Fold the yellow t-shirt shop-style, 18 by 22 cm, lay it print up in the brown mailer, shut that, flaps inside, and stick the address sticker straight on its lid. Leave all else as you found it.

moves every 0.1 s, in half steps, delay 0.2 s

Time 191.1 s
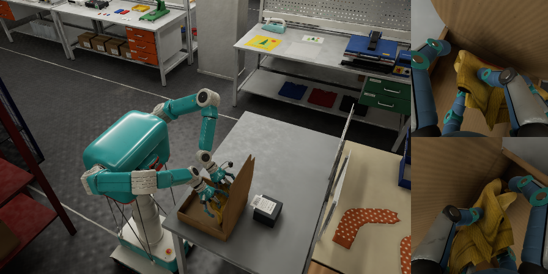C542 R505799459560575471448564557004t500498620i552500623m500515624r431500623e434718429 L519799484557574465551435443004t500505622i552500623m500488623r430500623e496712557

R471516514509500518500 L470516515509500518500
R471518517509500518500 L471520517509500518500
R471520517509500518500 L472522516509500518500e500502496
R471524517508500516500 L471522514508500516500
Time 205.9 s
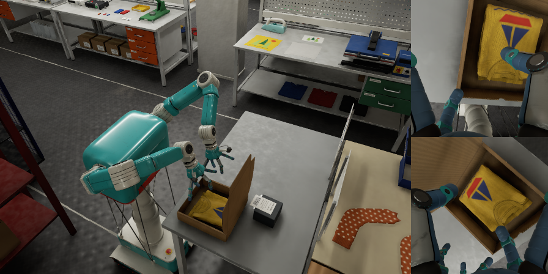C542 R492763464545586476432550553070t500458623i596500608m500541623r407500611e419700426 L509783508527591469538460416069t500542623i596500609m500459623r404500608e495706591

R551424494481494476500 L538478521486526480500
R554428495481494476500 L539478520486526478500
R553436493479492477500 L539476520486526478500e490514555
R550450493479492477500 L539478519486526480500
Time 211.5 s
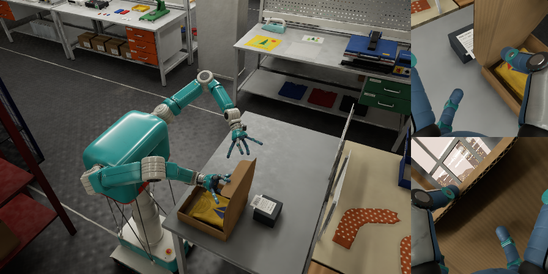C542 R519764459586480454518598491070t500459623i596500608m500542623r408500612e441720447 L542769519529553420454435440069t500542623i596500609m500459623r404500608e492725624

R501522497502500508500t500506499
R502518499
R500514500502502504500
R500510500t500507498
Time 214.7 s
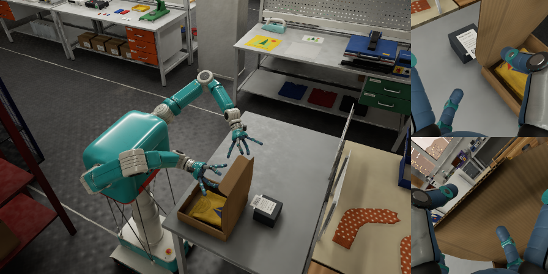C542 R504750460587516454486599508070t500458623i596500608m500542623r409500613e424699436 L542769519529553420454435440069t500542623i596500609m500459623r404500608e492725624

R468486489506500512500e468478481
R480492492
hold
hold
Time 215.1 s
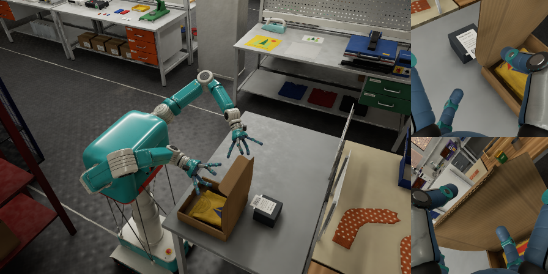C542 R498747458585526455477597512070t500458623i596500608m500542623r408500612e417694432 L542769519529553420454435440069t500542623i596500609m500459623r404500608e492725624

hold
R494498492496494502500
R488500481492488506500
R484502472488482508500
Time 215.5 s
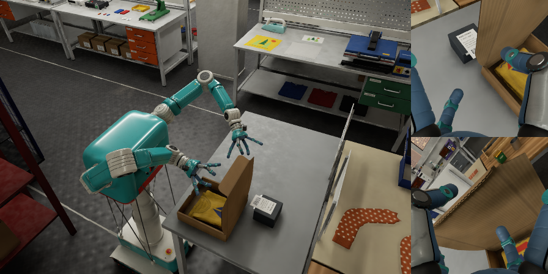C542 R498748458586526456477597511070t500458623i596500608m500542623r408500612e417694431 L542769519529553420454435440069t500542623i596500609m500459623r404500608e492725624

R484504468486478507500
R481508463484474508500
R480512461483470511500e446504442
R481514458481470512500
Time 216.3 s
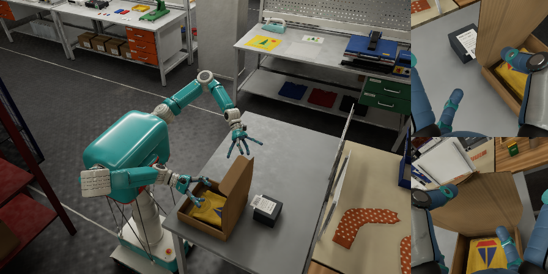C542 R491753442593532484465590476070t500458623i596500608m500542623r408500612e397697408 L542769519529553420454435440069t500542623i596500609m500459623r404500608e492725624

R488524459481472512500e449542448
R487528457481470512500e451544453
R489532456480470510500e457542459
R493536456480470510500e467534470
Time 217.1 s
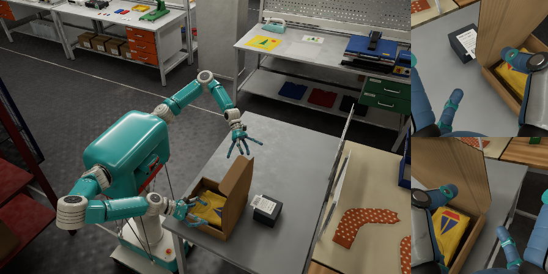C542 R488767425587547513470572438070t500458623i596500608m500542623r408500612e380711392 L542769519529553420454435440069t500542623i596500609m500459623r404500608e492725624

R530502489487476502500e533486517 L506498486495508496500
R547498503489478496500 L514496461495514494500
R558496513494480492500 L520494443495518491500
R560498512495484491500 L524496441495516491500
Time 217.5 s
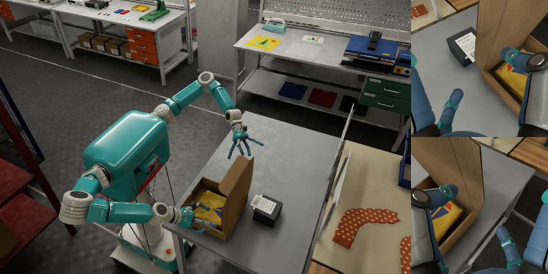C542 R495768423583551524482565426070t500458623i596500608m500542623r408500612e387708395 L544768515525550417448435445069t500542623i596500609m500459623r404500608e496728621

R552498510495486491500 L521498449495512491500
R540496513494488492500 L512498458496510493500
R532496515496492493500 L504498464496510493500
R525496519498496496500 L498498470
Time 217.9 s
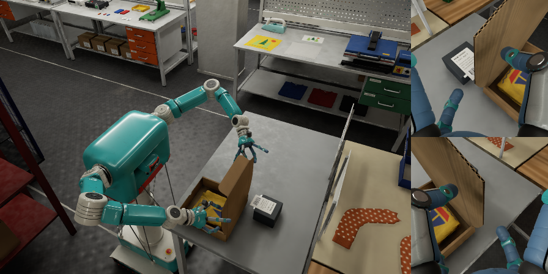C542 R506768425582547532495562422070t500458623i596500608m500542623r408500612e397712397 L548768503520547414438437452069t500542623i596500609m500459623r404500608e502734612

R517498520 L492498475
R511496521 L490494480
R505496515 L491496487
L494498492
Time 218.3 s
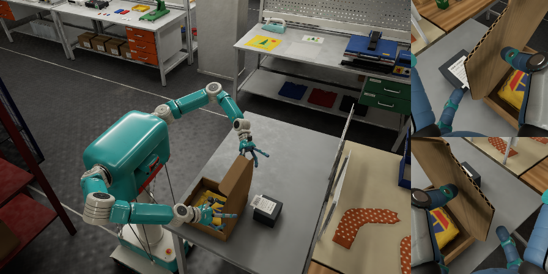C542 R511768430583546533497562422070t500458623i596500608m500542623r408500612e402714398 L548768498518545413436438454069t500542623i596500609m500459623r404500608e504735608

hold
R499496503
hold
R498498501 L498496501
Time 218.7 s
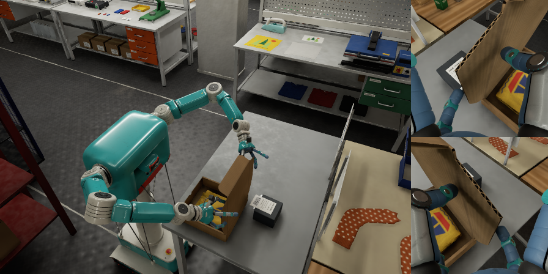C542 R512768431583546533497562422070t500458623i596500608m500542623r408500612e403714398 L547768496518545413436438454069t500542623i596500609m500459623r404500608e505735607

hold
hold
Le502512504
Le505526504
Le506534504
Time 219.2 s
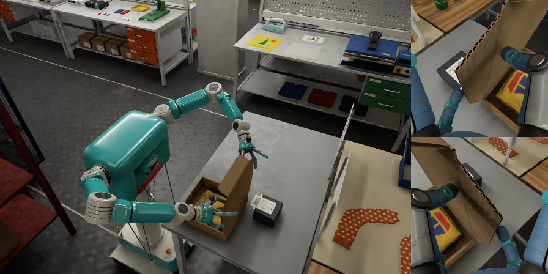C542 R512768431583546533497562422070t500458623i596500608m500542623r408500612e403714398 L547768496518545413436438454069t500542623i596500609m500459623r404500608e505735607

Le506538504
Le504538507
Le505540502
R499496503 L495496496e505534497
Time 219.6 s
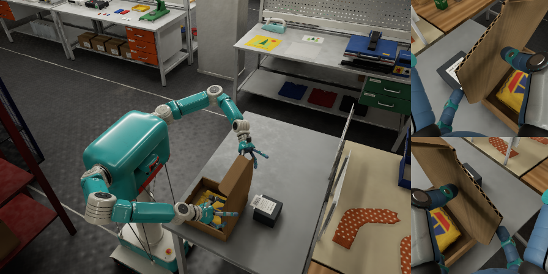C542 R512768431583546533497562422070t500458623i596500608m500542623r408500612e403714398 L547768496518546413436438454069t500542623i596500609m500459623r404500608e506743609

R502496508499506503500 L495496485503494501500e506510486
R502496513498512505500 L493496477507488501500e505484479
R500496513496514506500 L491494482507486501500e503474483
R496498511496514506500 L492494493505486502500
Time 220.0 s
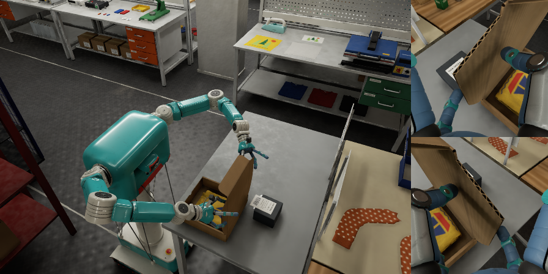C542 R512768432583547530494562422070t500458623i596500608m500542623r408500612e404712400 L547768494521547414438439451069t500542623i596500609m500459623r404500608e507746606

R495496507503512505500 L492496502503488505500
R495494503507512505500 L494496505502488508500
R493494504507512505500 L493496504500488509500
R493494504507512505500 L493494504500486509500
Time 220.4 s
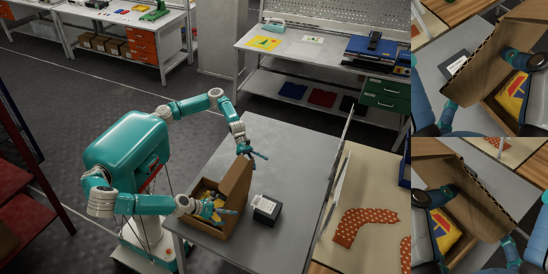C542 R512768433583551522483561423070t500458623i596500608m500542623r408500612e404709402 L545768493527550418445439444070t500542623i596500609m500458623r404500608e507742605

R494496505507512505500e500496500 L493494504500486509500
R494496505507512505500t500500501 L492496502502488508500
R492496506505512506500 L492496502502488508500
R493496508505514506500 L491496500502486508500
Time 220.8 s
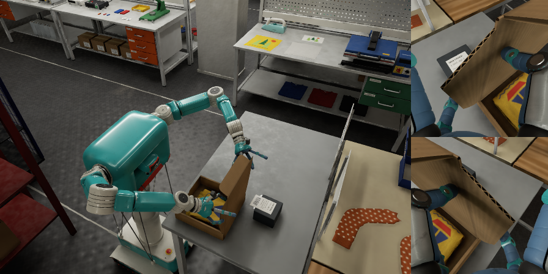C542 R511768433583553518474564428071t500458623i596500608m500542623r408500612e404708403 L544768493531553421454436439070t500542623i596500609m500458623r404500608e506739605

R494496510505514506500 L491496500504486507500
R496496509504514507500m500498500 L490496498504486507500
R496496509504514507500 L490496498505486509500
R496496511504514507500 L487498497505484509500t500501500m500503500
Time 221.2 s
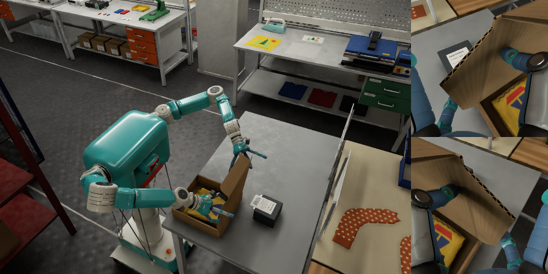C542 R510768434582556512465566433071t500459624i596500608m500543623r408500612e405705405 L543768494536556425463435434071t500541623i596500609m500457623r404500608e506738604

R497498513504514507500t500499500m500496499 L487498496504484507500
R498498514505514506500 L486498494504486507500
R497498517505514506500t500498500m500495499 L487498493502486508500t500502500m500504500
R497498517504516507500 L487500491501486506500m500505499
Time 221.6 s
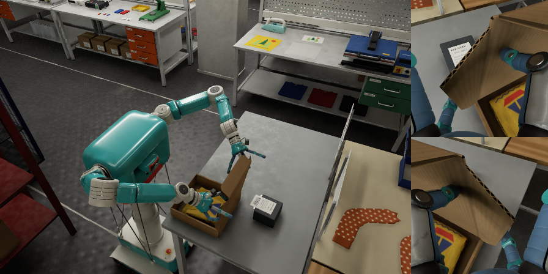C542 R509768435580560505455565438071t500460623i596500608m500544623r408500612e406703408 L542768494541560431473435429070t500540623i596500609m500456623r404500608e507737602

R501498520503516505500m500495500 L486500489503484505500t500503500
R502498517505512504500t500498500m500494500 L486500489503486505500
R502498513504506503500t500498500 Lm500505500
Rm500493500
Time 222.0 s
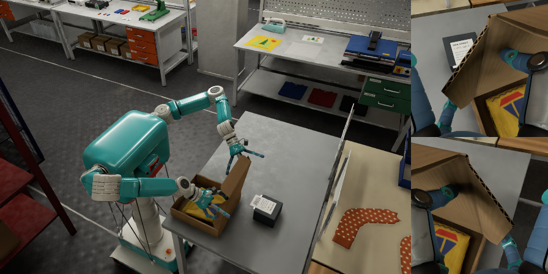C542 R509768438578563497446564445072t500459623i596500608m500544623r408500612e409701412 L540768493545562437483436425070t500541623i596500609m500457623r404500608e507736598

Lm500506500
Rm500493500 Lt500502501
R499498507 L494500496
R497502508m500493500 L490504498m500506500
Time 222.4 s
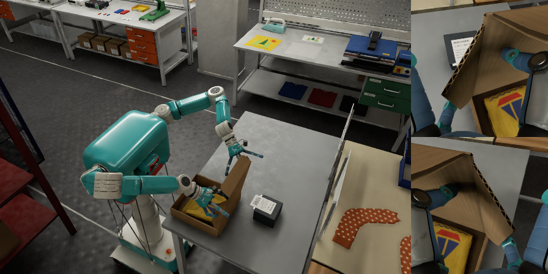C542 R509768438577564496445564446072t500458623i596500608m500543623r408500612e409701413 L540768492546563438485436425071t500542623i596500609m500457623r404500608e507735598

R494506510r498500498 L487508500
R488504513t500501500 L483506502
R487502514t500501500r496500496e497498499 L479504504
R485500514e496498502 L479504504
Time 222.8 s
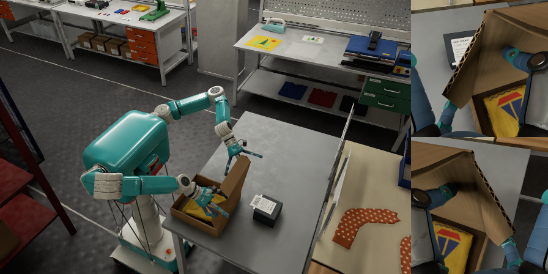C542 R508769439577563496445564446070t500457623i596500608m500540623r408500612e409701412 L538769493546563437485436425070t500543623i596500609m500460623r404500608e507736599

R483500515t500501500e496500500 L478504505m500503500
R483502515m500497500e496500497 L478504505t500499500
R483502515m500498500e498500496 L478504505m500501500
R483502515e498500496 L479504506
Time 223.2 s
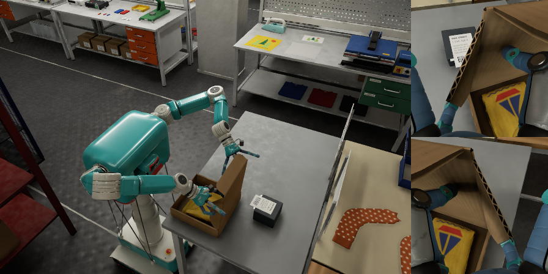C542 R504769441577563496445564446068t500458623i596500608m500539623r408500612e407701412 L534769494546562437485436425069t500543623i596500609m500461623r404500608e507736601

R485502514m500499500e497500499 L479504506m500501500
R485502514e497500499 L479506506
R484504513m500499500e499500498 L480506505m500500501
R484504513t500499501m500500499 L480506505m500499500
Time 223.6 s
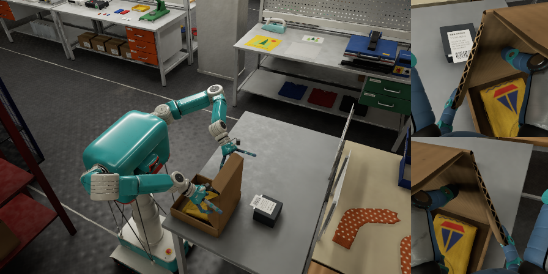C542 R501770444578563497446564446067t500459623i596500608m500539623r408500612e406701411 L531769496546562437485436425067t500542623i596500609m500461623r404500608e506736602

R484506513m500501500 L480506505502498504500m500498500
R485506514503502501500 L479508506
R486506512t500498501m500502500 L482508505
Rr498500498 L487506502m500498499
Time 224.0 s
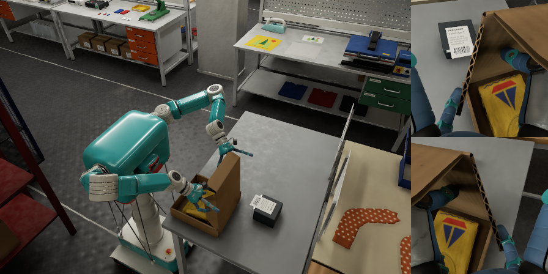C542 R498770446578563497446564446066t500460623i596500608m500539623r408500612e405701410 L527770497546562437485436425068t500541623i596500609m500460624r404500608e506735603

hold
Rt500497500m500502499
R499500503r498500498
Rm500502500 Lm500499500
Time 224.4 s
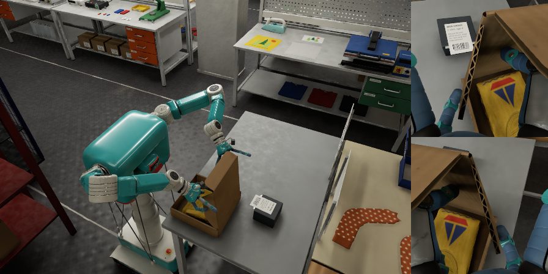C542 R497771447578563497446565446069t500459623i596500608m500541623r409500613e405701409 L526771498546563437485436425069t500541623i596500609m500458623r404500608e506736604

Rm500502500 Lt500502500
Rt500497500r496500497
R499500507500498500500 L493500499500504500500
R496500511499494498500 L489500496499508498500
R496500513498490496500r497500497 L485502497499510498500
R497500515498486496500r497500497 L482502496498512496500m500501501
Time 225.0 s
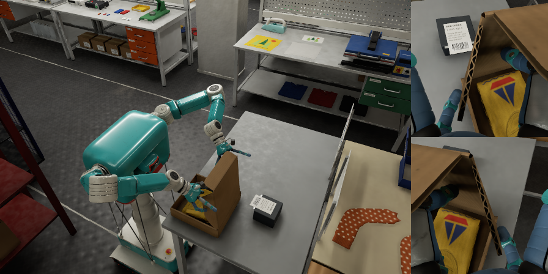C542 R496771447578562498447564445071t500459623i596500608m500543623r407500611e405701409 L525771498545562436483436425071t500542623i596500609m500457623r404500608e506736604

R497502515497484495500r497500497 L484502495497518495500m500501501
R494502514495480491500m500496500r498500498 L485502497495522491500t500492499i498500501m500513499r501500501e495502516
R492500511493478490500t500501500m500494501 L487502500495522489500t500481496i495500504m500529494r503500503
R491500509495476489500t500502500m500492501 L485500501495524489500t500470490i495500504m500545483r504500504
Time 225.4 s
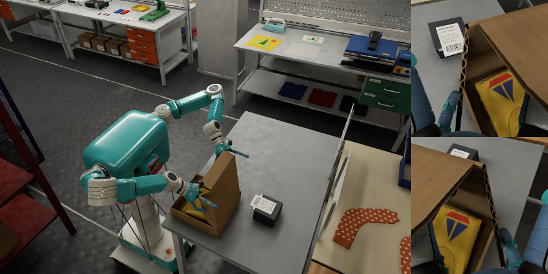C542 R495772450580559505456564437078t500456623i596500608m500547623r407500611e404704406 L522772497541559431471436429074t500541623i596500609m500453623r404500608e505736607

R492500511495476489500m500491501r498500498 L487498500493524490500t500507501i502500499m500501500r499500499
R492500511495476489500m500489500r498500498 L487498500493524490500i504500497m500489502
R494502510495476487500m500488500r498500498 L487498502492524488500m500479505
R492502506495476487500m500489500r498500498e484550459 L487500502492524488500m500490501
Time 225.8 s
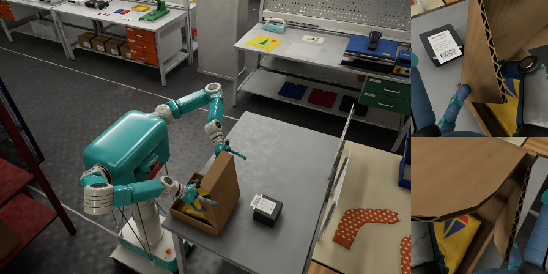C542 R494772451583554515472563428075t500458623i596500608m500546623r409500613e401708401 L520772498533554423456437437058t500534622i595500610m500462622r405500610e503737612

R489500505495476487500e481554458 L488502504492524488500
R492500506497478486500m500490499e481552463 L491502505490524489500
R492500506497478486500r496500497e483554466 L491502505488522490500m500503500
R491500505496478484500m500490499e480558465 L491502505489522492500m500506501
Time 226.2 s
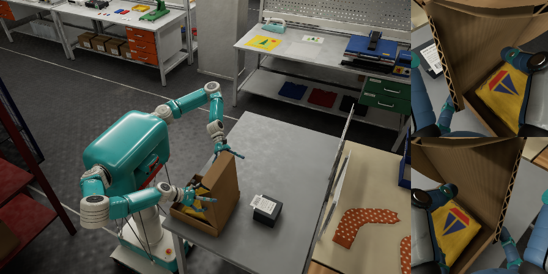C542 R492773452584547526490562422071t500458623i596500608m500543624r410500614e397717394 L518772499525547415440438449078t500542623i597500608m500450623r404500608e502738616

R491500505498478483500m500491499e479560468 L491502505487520493500m500508501
R491500505501478484500r497500497e477564469 L491504505485520492500m500510501
R491500505503480483500r497500497e479568472 L491504505483520493500m500511500
R493500504506482481500r497500497e477578472 L494502505482520496500m500511500
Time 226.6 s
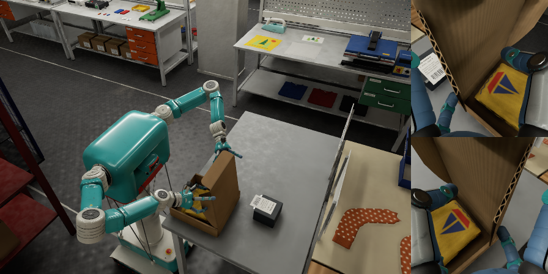C542 R490773452584539538508561421070t500458623i596500608m500542623r407500611e393729387 L517773500515538409430439463077t500542623i596500608m500451623r404500608e500739620

R493502504505480479500e476588474 L495500503479518495500m500512500
R490502503505480479500e473592478 L496500505477518494500m500512500
R491504505505480479500e477586485 L494502505477520494500m500513499
R490504503504478478500 L491500505478522491500m500513499
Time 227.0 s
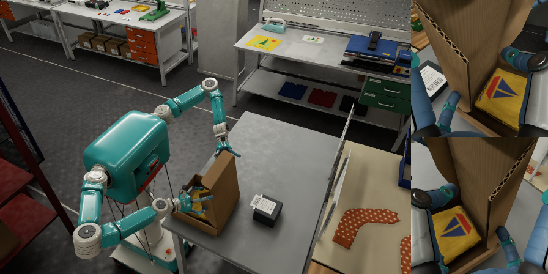C542 R488773452583526550525561425070t500458623i596500608m500541623r407500612e387745382 L516773502505525403424439480074t500542623i596500608m500454623r404500608e498734620

R490504503502478477500 L490500503481522489500m500513499
R490504503500478478500 L491502505483522488500m500513499
R489506505499476480500m500495500 L491502505482524487500m500512499
R491506505497476481500 L493502504485524488500
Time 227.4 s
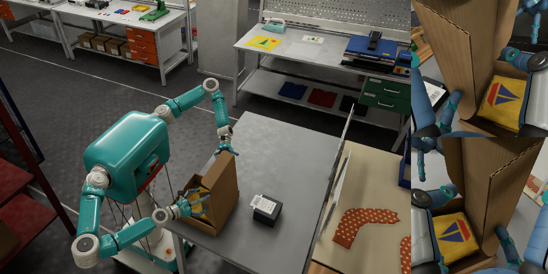C542 R486774452578513561545557431067t500458623i596500608m500539622r407500611e383757381 L515774504492513401418443499070t500542623i596500608m500458623r404500608e499734618

R494506505496476484500m500497501e511504504 L492502502487524488500
R494506505497476486500m500498501e518490504 L492502502489524488500m500507500
R493506504497474486500m500500501e517488503 L493502504489524488500m500505500
R493508504496474488500m500501501e520490503 L493504504490524489500m500503500
